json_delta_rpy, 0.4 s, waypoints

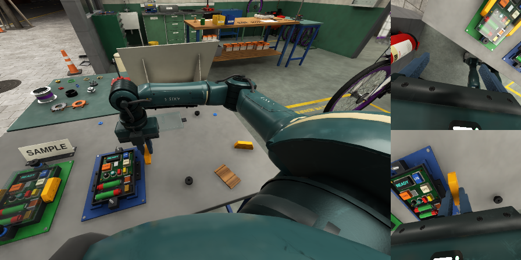R 438 -99 90, -1 -1 -100, -44 -90 2, 15. L 421 416 237, 0 0 -100, 0 -100 0, 110. Base. Head -37 44. Camera 95 -49 479, 58 -43 -69, -60 -80 0

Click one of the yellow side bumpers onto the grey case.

{"right": {"position": {"x": 0.7, "y": 51.2, "z": -13.5}, "rotation": {"roll": 0.1, "pitch": -0.1, "yaw": 5.5}, "grip": 0.00}, "left": {"position": {"x": -0.2, "y": -0.1, "z": 0.1}}}
